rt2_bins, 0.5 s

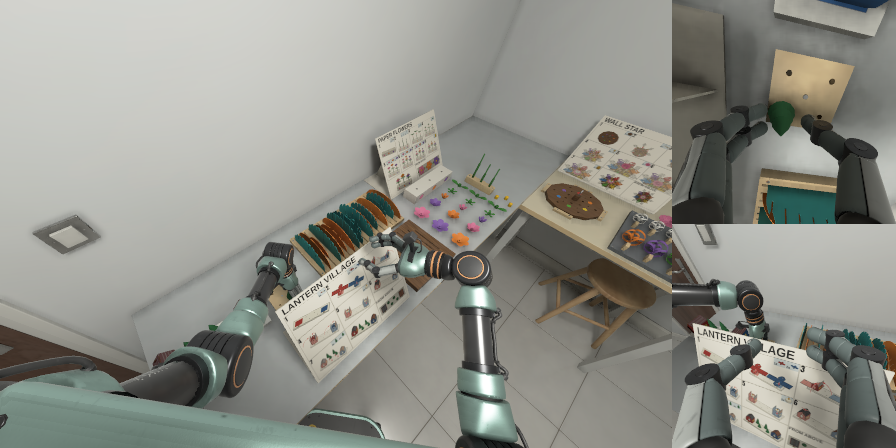R 508 -30 342, 35 85 -39, 92 -38 0, 50, tips 0 -34 146, 12 33 146, -12 33 147. L 505 220 49, 0 0 -100, 57 82 0, 37, tips 0 28 145, 12 -26 146, -12 -26 147. Base. Camera 131 10 895, 64 8 -77, 13 -99 0

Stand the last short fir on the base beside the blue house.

0 128 128 128 128 128 128 155 128 128 128 128 128 128 128 128 128 128 128 128 128 128 128 205 128 123 128 128 133 128 128 133 129 128 128 128
